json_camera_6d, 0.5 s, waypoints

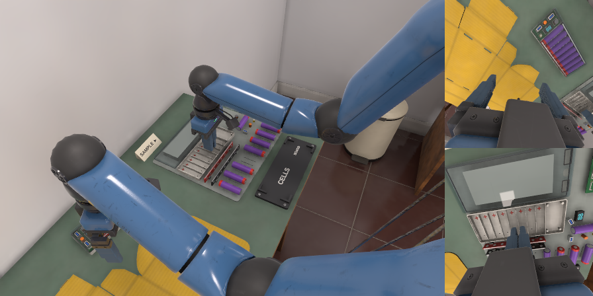R -37 -11 923, 3 68 73, 47 -66 59, 6. L -203 168 626, 3 68 74, 2 -74 68, 94. Camera 717, -3 -67 -74
{"right": {"position": [-0.037, -0.011, 0.923], "rotation": [-0.880, -0.330, 0.342, 0.474, -0.657, 0.586], "gripper": 0.006}, "left": {"position": [-0.203, 0.168, 0.626], "rotation": [-0.999, 0.003, 0.039, 0.024, -0.736, 0.677], "gripper": 0.094}}

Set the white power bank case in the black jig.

{"right": {"position": [-0.046, -0.012, 0.928], "rotation": [-0.868, -0.345, 0.357, 0.496, -0.649, 0.577], "gripper": 0.008}, "left": {"position": [-0.202, 0.168, 0.626], "rotation": [-0.999, 0.003, 0.039, 0.024, -0.736, 0.677], "gripper": 0.094}}
